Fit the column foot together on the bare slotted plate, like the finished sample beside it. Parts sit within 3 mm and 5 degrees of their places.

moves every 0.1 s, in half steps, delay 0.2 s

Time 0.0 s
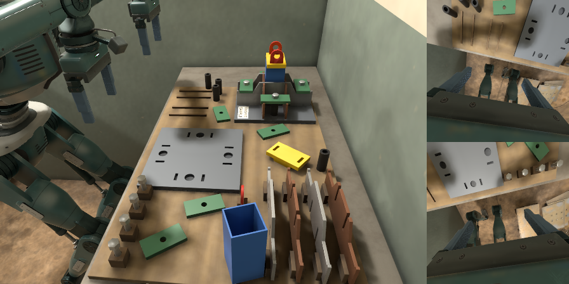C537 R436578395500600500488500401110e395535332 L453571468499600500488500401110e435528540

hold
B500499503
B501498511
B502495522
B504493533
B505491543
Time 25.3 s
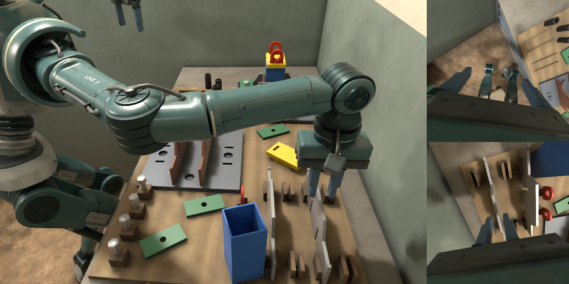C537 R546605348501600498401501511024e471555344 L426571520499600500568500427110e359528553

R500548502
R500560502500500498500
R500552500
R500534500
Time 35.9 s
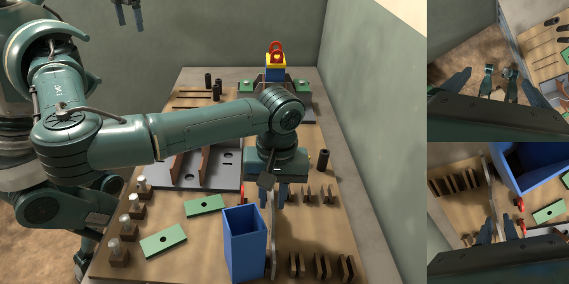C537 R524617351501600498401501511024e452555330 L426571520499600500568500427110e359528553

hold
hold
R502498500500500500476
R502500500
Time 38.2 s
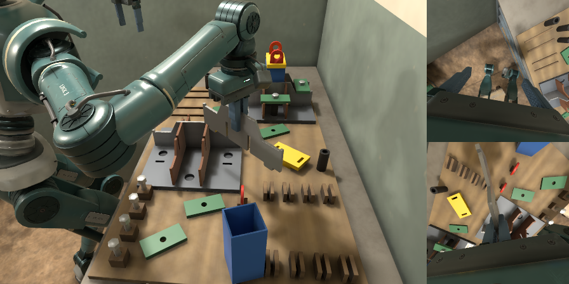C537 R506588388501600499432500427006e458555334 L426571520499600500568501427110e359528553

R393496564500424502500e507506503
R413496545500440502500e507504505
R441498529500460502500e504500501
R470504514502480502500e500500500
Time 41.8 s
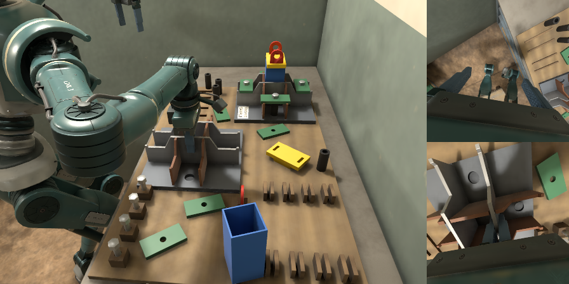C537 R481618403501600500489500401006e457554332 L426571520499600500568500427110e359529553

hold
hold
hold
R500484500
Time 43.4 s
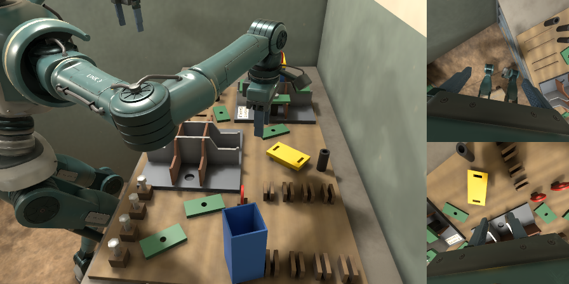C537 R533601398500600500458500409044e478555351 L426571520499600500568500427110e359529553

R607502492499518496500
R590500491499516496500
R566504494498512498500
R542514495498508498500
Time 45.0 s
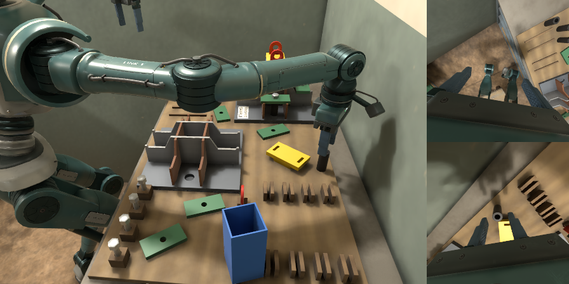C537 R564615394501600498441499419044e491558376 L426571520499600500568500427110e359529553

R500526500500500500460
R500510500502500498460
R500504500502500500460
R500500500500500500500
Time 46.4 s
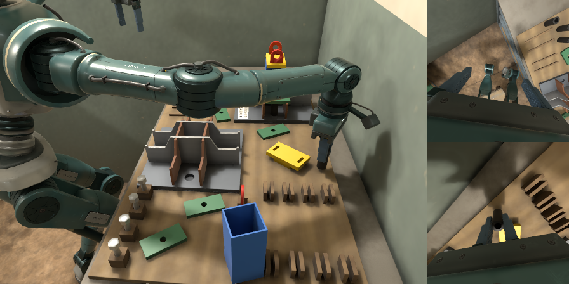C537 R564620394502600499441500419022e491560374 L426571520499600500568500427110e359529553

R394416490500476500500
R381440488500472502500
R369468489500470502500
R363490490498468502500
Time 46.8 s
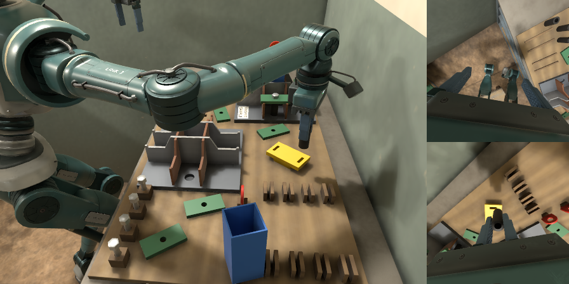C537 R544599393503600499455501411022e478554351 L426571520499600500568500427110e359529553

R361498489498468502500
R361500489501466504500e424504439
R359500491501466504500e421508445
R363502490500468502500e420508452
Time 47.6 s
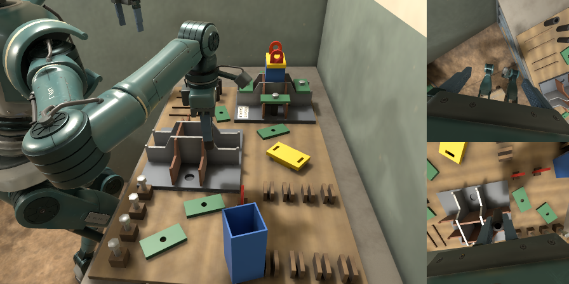C537 R487597390502600500500500400022e444556327 L426571520499600500568500427110e359528553

R484586501
R496578501
R500554500
R502528500
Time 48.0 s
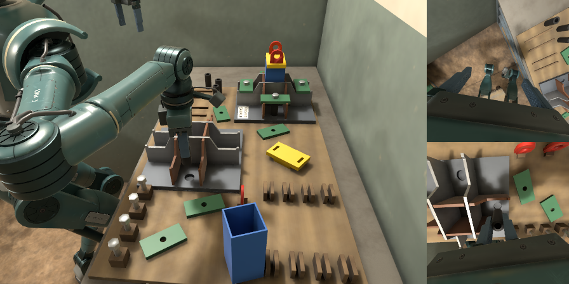C537 R479613389500600500506500400022e440555325 L426571520499600500568500427110e359529553

R502512500
hold
R500500500
hold
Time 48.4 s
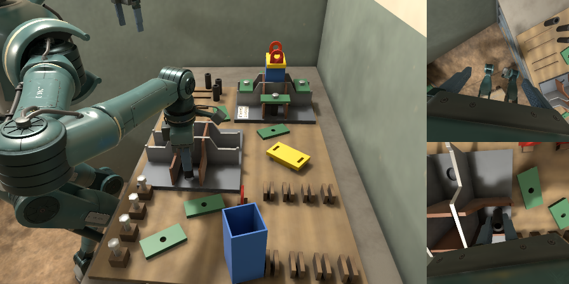C537 R479618389500600500506500400022e440555325 L426571520499600500568500427110e359529553

hold
R500502500502500500500
R500504500
R500510500e502504500
R500516500e504504501
R500514500e504502501
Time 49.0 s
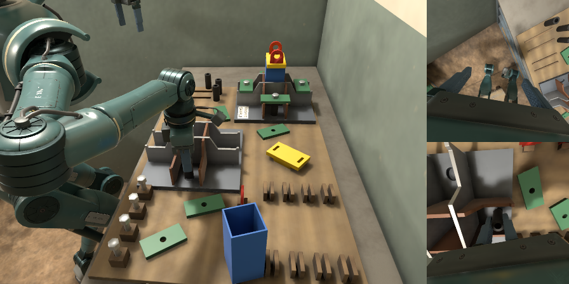C537 R479619389501600501506501400022e440555325 L426571520499600500568500427110e359529553

R500510500e504500501
R500508500e504500501
Re500502500
R500502500
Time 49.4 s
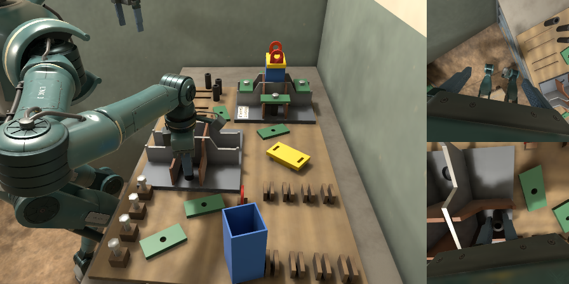C537 R479622389500600501506501400022e441555325 L426571520499600500568500427110e359529553

hold
hold
R500500500
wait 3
R500500500500500500516
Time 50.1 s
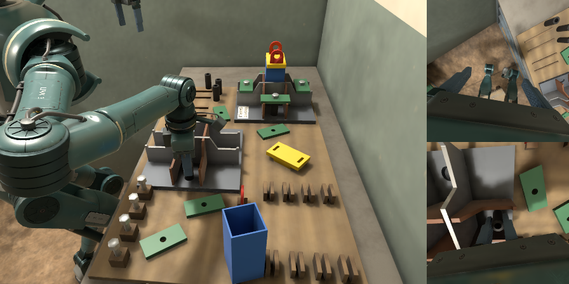C537 R479622389501600501506501400022e441555325 L426571520499600500568500427110e359529553

hold
hold
hold
hold
hold
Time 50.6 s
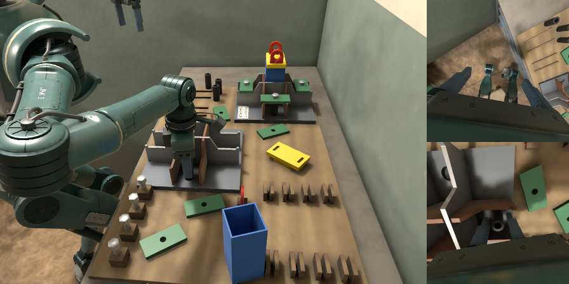C537 R479622389501600501506501400038e441555325 L426571520499600500568500427110e359529553

R500484500
R500464502
R500434508500502500500
R502412520500506500506e522508508
R509418553500514500500e569508528
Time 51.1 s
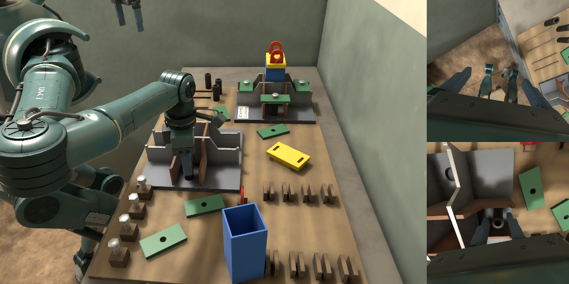C537 R479617389501600501506501400038e440555325 L426571520499600500568500427110e359529553

R517440588500522500500
R523468616500530500500
R524490630500534500500
R523500636500534500500
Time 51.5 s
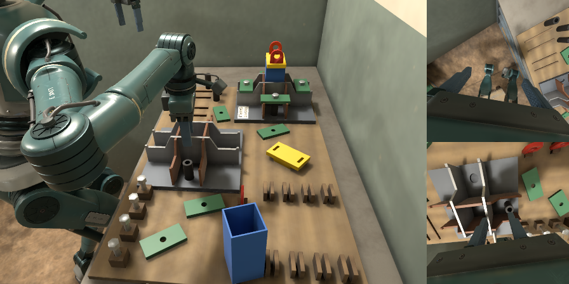C537 R482602403501600501493501400044e461555335 L426571520499600500568500427110e359529553

R523500636500534500500
R523500636502536500500
R525500636502536498500e569492633
R525500636502536498500
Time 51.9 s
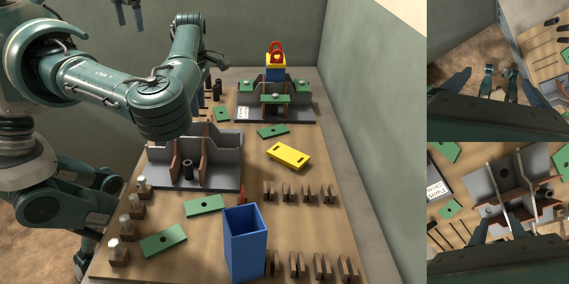C537 R487601432500600500469500405044e485554361 L426571520499600500568500427110e359529553

R525500636502536498500
R525500636502536500500
R525500636502536500500
R525500636502534500500
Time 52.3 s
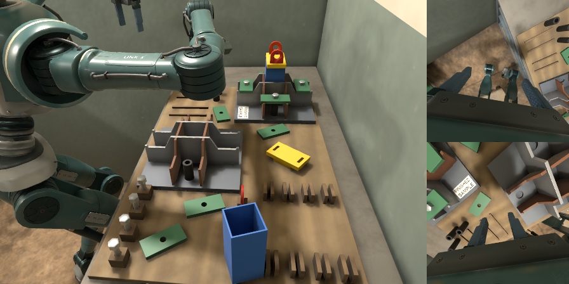C537 R491601458501600499447500415044e493553383 L426571520499600500568500427110e359529553

R526502633502534498500
R525502628502534498500
R523502616502530498500
R517502582502522500500
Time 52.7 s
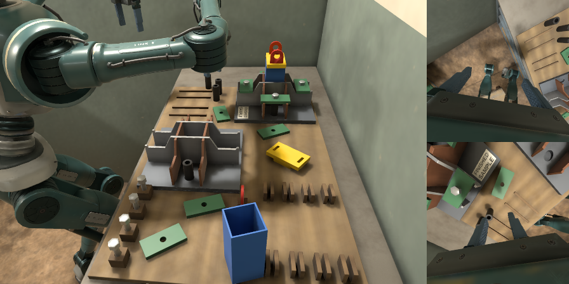C537 R497601490501600499425500433044e492553419 L426571520499600500568500427110e359529553

R514508546502512500500
R510532518503506497500
R505556505502502498500
R504558499
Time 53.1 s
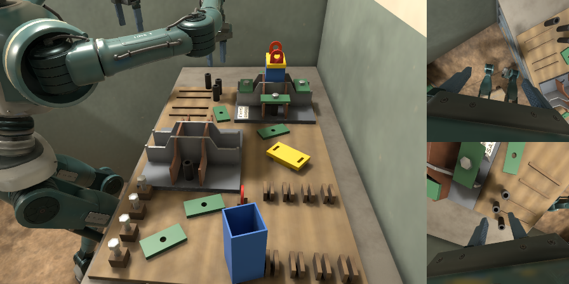C537 R500603506501600500417501444044e488553432 L426571520499600500568500427110e359529553

R502542500
R502520500
hold
hold
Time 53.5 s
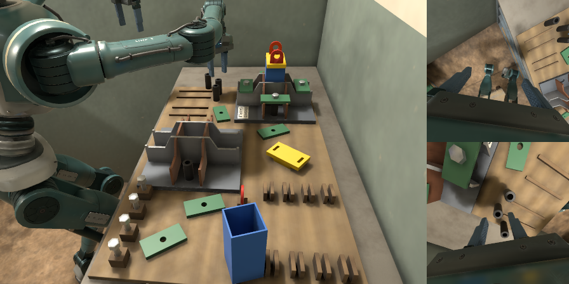C537 R500613506502600500417501445044e488558431 L426571520499600500568500427110e359529553

R500500500
R500502500
R500508500
R500518498
R500536498
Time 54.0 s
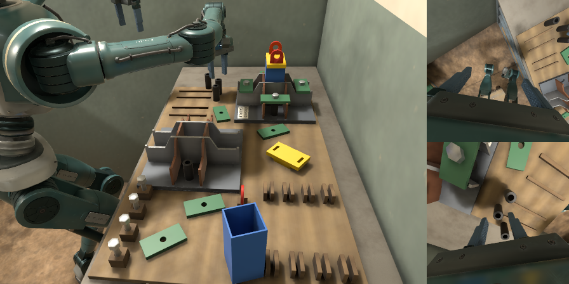C537 R500614506502600500417502445044e488558431 L426571520499600500568500427110e359529553

R500548498
R500540500
R500524500502500500460
R500512500502500500460
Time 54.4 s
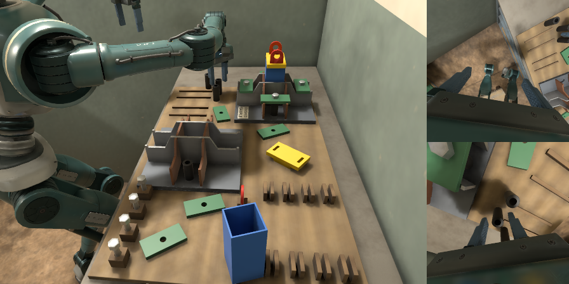C537 R500622505502600500417501445044e488561431 L426571520499600500568500427110e359529553

R502506500500500500461
hold
hold
hold
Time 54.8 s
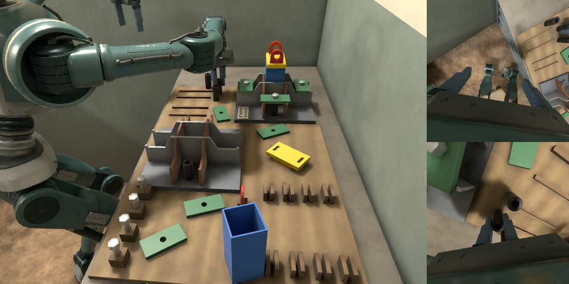C537 R500624505502600500417502445022e488563431 L426571520499600500568500427110e359529553

hold
R500484500
R500462500
R499428496
R499406484500504500500
R502406453500512500500e519448453
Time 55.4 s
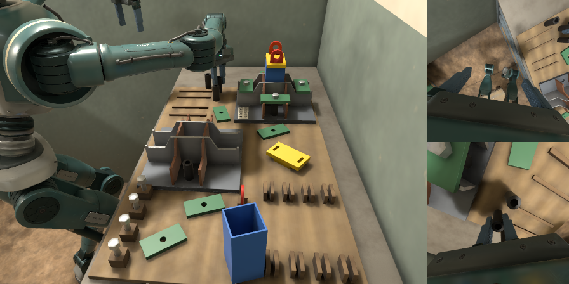C537 R500619505502600500417502445022e488559430 L426571520499600500568500427110e359529553

R505424417500522500500e527458417
R508458384500530500500
R508486365498534500500
R507500358498536502500
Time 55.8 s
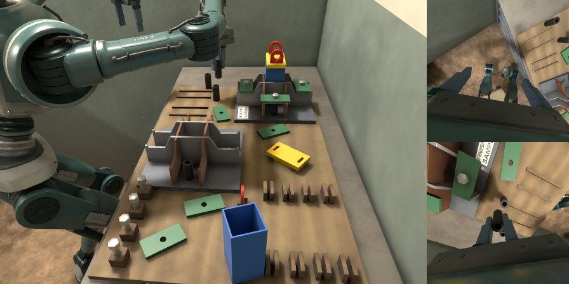C537 R501602496502600501412502452022e492552421 L426571520499600500568500427110e359529553

R506500356498538502500
R506502356500538500500
R506502356500538500500
R507502358498538502500
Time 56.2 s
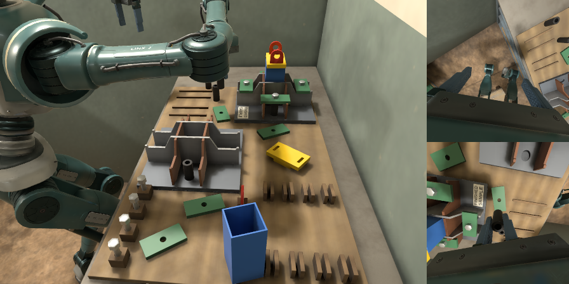C537 R502600466502600500403502476022e495552392 L426571520499600500568500427110e359529553

R507502358498538502500
R507502358498538500500
R507504361500536500500
R506516384500530500500
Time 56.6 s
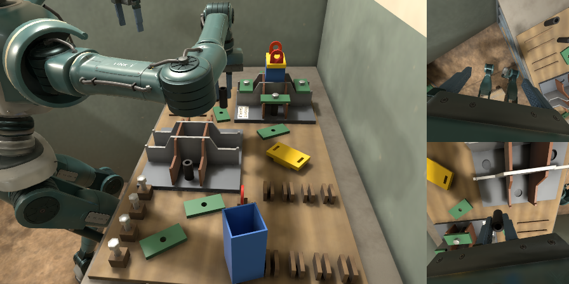C537 R503600436502600500400502504022e486554363 L426571520499600500568500427110e359529553

R504532413498522502500
R502560453498512500500
R503580483500506500500
R500570498
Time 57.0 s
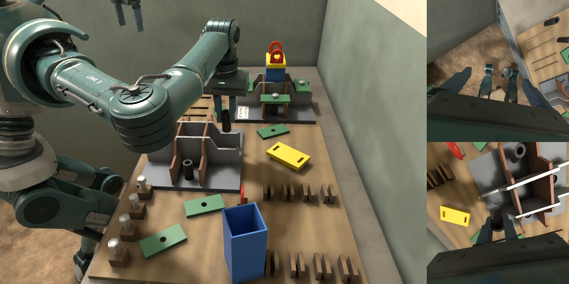C537 R504605410501600500404501527022e470555342 L426571520499600500568500427110e359529553

R500544500
R500522500
hold
R500502500
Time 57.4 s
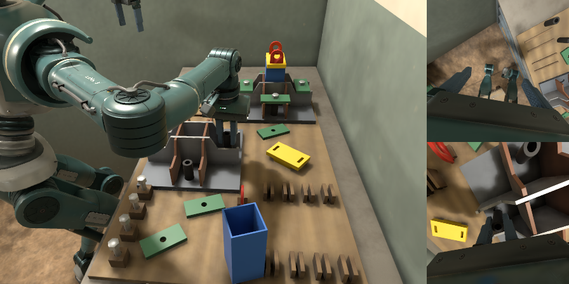C537 R504618409501600500404501528022e470555342 L426571520499600500568500427110e359529553

hold
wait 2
R500500502498500500500
R500504502
R500510500
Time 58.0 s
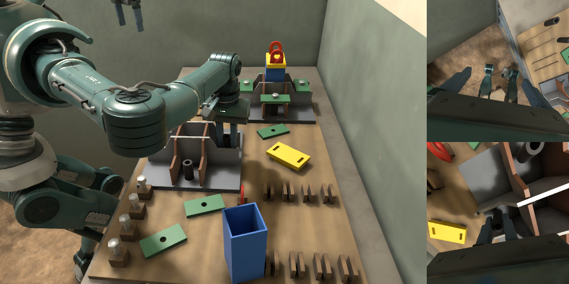C537 R504619409501600500404501528022e470555343 L426571520499600500568500427110e359529553

R500514498500498502500
R500514500
R500512502500500500500
R500508500
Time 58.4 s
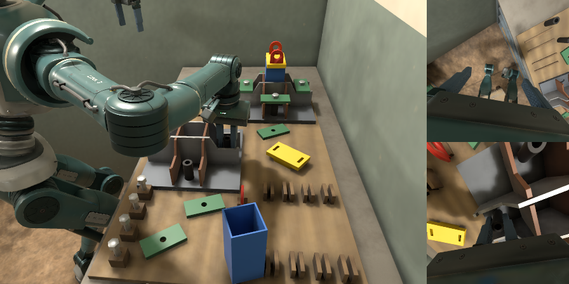C537 R505621409501600499404501528022e471555343 L426571520499600500568500427110e359529553

R500504500
hold
hold
R500502500500500500516
hold
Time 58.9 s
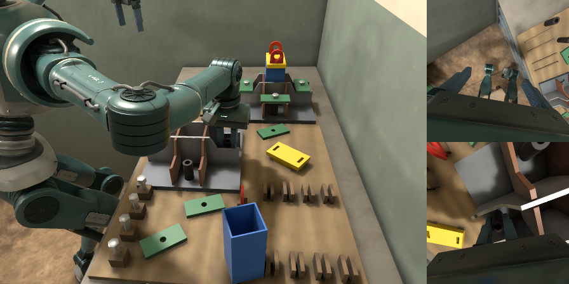C537 R505623409500600499404501528022e471555343 L426571520499600500568500427110e359529553

hold
hold
hold
hold
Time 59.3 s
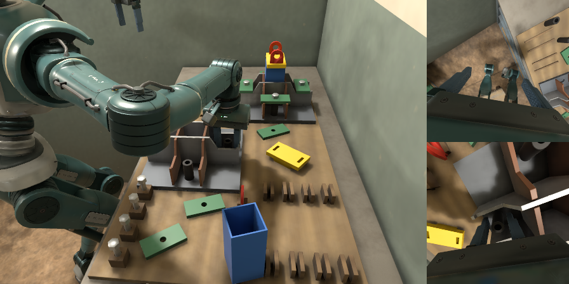C537 R505623409500600499404501528038e471555343 L426571520499600500568500427110e359529553

R500484500
R500464500
R499432504
R497408517500504500506
R492414547500512500500
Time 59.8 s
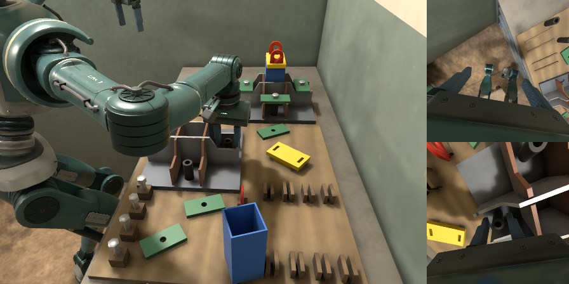C537 R505618409500600499404501528038e470555343 L426571520499600500568500427110e359529553

R488438580500518500500
R486466607500524500500e567492582 Le500500500
R483488622500528500500
R484498628500530500500
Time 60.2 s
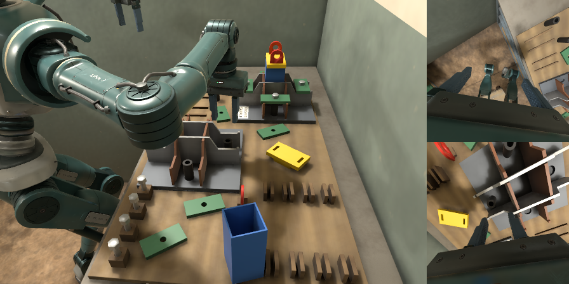C537 R503602422501600500407501537044e480554354 L426571520499600500568500427110e359529553

R482502628500530500500
R482500628502530500500
R481500631502530500500
R481500631502530500500
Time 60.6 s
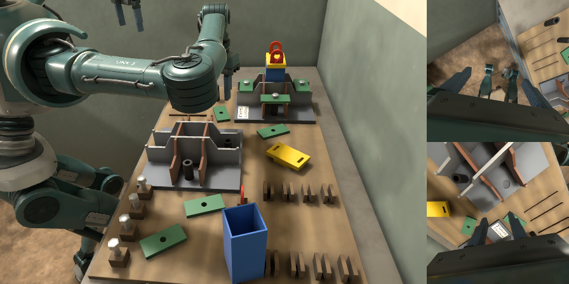C537 R500601446500600499416501555044e490553372 L426571520499600500568500427110e359529553

R483500630502530498500e509490629
R482500628502530498500e498490625
R482500628502530500500e486490628
R482502628502528500500e475496624
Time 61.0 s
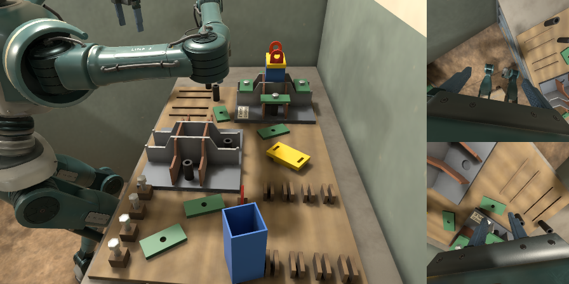C537 R496601477501600499432501574044e495552406 L426571520499600500568500427110e359529553

R484500628502528500500
R483500622502528500500
R484500608502526500500
R491502573500518500500
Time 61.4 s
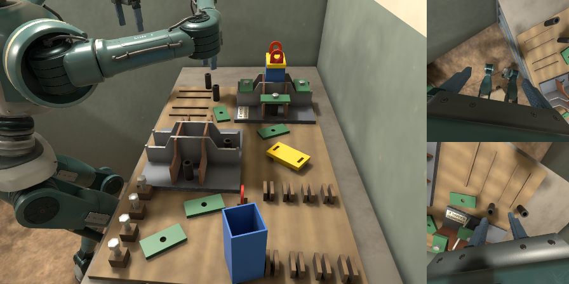C537 R492601505501600499450501586044e487551433 L426571520499600500568500427110e359529553

R497508542502508498500
R501532516502504498500
R503556503
R504556499
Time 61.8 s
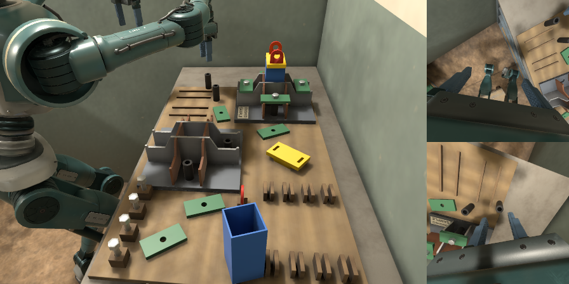C537 R490602518501600499460501591044e481551444 L426571520499600500568500427110e359529553

R502542500
R500522500
hold
hold
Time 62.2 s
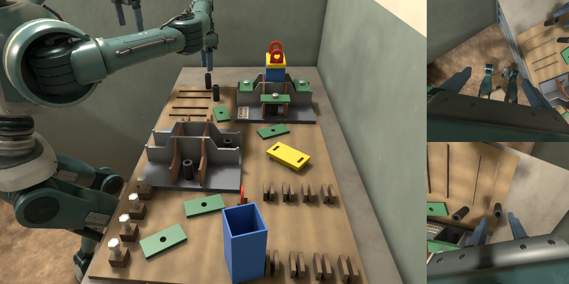C537 R490612519501600499460501592044e481556444 L426571520499600500568500427110e359529553

R500508500
R500518500
R500536500
R500548500
